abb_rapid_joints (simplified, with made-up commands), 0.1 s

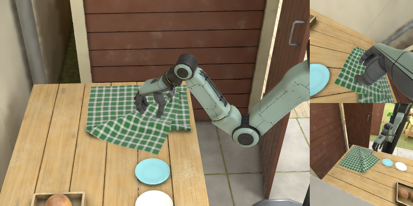R joints 15 24 119 -8 -106 8, 621 -153 178, 1 0 -100, 89 -46 1, 48, tips 19 23 149, 28 90 150, 5 90 150, -16 90 145. Torso joints 541. Camera 654 1113 1225, -3 -78 -62, -100 4 0
MoveAbsJ [15.1,23.8,118.8,-7.6,-105.7,7.6], v10, fine, tool0;
g_MoveTo 47.8;
Set_thumb [19.4,22.8,148.7];
Set_index [27.7,89.7,150.3];
Set_middle [4.9,89.8,150.0];
Set_ring [-16.4,90.1,145.3];
Set_torso [541.4];

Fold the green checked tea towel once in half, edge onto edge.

MoveAbsJ [15.1,24.3,119.0,-7.6,-106.4,7.5], v200, fine, tool0;
g_MoveTo 48.0;
Set_thumb [19.5,22.6,148.7];
Set_middle [4.9,89.8,149.9];
Set_ring [-16.4,89.9,145.2];
Set_torso [516.5];
